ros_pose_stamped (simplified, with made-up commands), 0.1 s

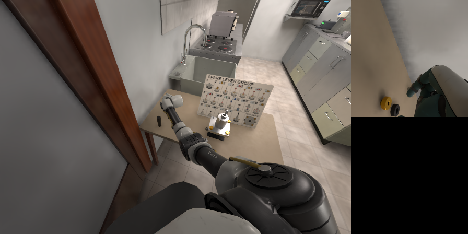R 709 -347 55, 40 -53 -75, 82 58 3, 21, tips 15 21 125, 15 72 126, 7 43 74, -10 40 66, -22 39 59. Base. Head -29 46. Camera 86 -42 672, 58 -33 -75, -48 -88 2
pose: {position: {x: 0.7089, y: -0.3465, z: 0.0551}, orientation: {x: 0.433, y: 0.828, z: -0.151, w: 0.321}}
gripper: {position: 0.0212}
thumb: {thumb_x: 0.0149, thumb_y: 0.0214, thumb_z: 0.1245}
index: {index_x: 0.0149, index_y: 0.0719, index_z: 0.1256}
middle: {middle_x: 0.0065, middle_y: 0.0433, middle_z: 0.0742}
ring: {ring_x: -0.0099, ring_y: 0.0401, ring_z: 0.0659}
little: {little_x: -0.0217, little_y: 0.0390, little_z: 0.0592}
base: {forward: 0.0000, left: 0.0000, turn_left: 0.000}
head: {pan: -0.499, tilt: 0.800}

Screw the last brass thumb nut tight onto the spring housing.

pose: {position: {x: 0.7096, y: -0.3475, z: 0.0536}, orientation: {x: 0.434, y: 0.828, z: -0.151, w: 0.322}}
gripper: {position: 0.0216}
thumb: {thumb_x: 0.0150, thumb_y: 0.0210, thumb_z: 0.1245}
index: {index_x: 0.0148, index_y: 0.0720, index_z: 0.1256}
middle: {middle_x: 0.0057, middle_y: 0.0434, middle_z: 0.0741}
ring: {ring_x: -0.0099, ring_y: 0.0402, ring_z: 0.0655}
little: {little_x: -0.0213, little_y: 0.0388, little_z: 0.0584}
base: {forward: -0.0001, left: -0.0001, turn_left: 0.000}
